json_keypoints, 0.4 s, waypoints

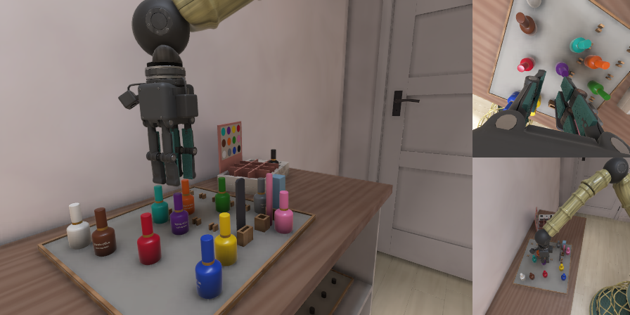R 727 -228 142, 0 -1 -100, 0 -100 1, 32. Camera 433 110 256, 44 -87 -21, -90 -44 -3
{"arm": {"points": [727.0, -227.5, 262.3, 727.1, -202.7, 142.1, 726.8, -254.2, 142.5]}}

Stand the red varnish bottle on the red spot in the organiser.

{"arm": {"points": [732.1, -159.2, 247.9, 732.2, -134.5, 127.7, 732.0, -186.0, 128.2]}}
